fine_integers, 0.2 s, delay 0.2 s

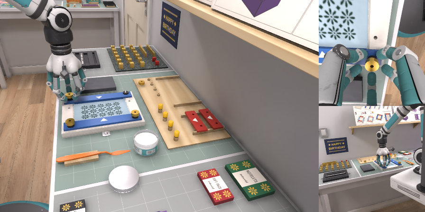R 398 64 42, 0 0 -100, -36 93 0, 39, tips 0 -27 146, 26 -8 147, 16 22 146, -16 22 147, -27 -9 146. Base. Camera 230 -668 462, 51 66 -55, 81 -58 6
39833,6383,4211,5809,-30868,29,3851,0,-2734,14645,2570,-847,14652,1609,2172,14616,-1620,2208,14660,-2654,-889,14642,0,0,0

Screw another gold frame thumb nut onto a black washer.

39843,6347,4192,17675,-25947,49,3491,0,-2435,14645,2270,-697,14652,1409,2022,14616,-1420,1958,14660,-2354,-739,14642,-6,-5,0
